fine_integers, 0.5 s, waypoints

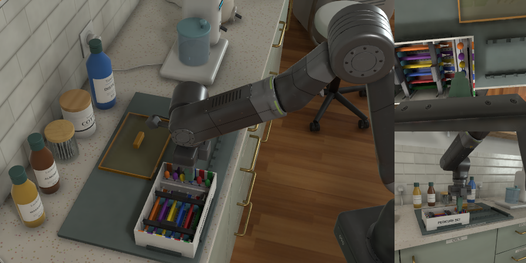R 526 -216 75, 0 0 -100, -44 -90 0, 0. Base. Camera 664 570 1007, -14 -70 -70, -98 19 0
52608,-21633,7467,-30583,7150,-68,0,0,0,0

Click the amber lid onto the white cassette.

52561,-21863,7468,-30582,7154,-65,0,-1,-4,-1
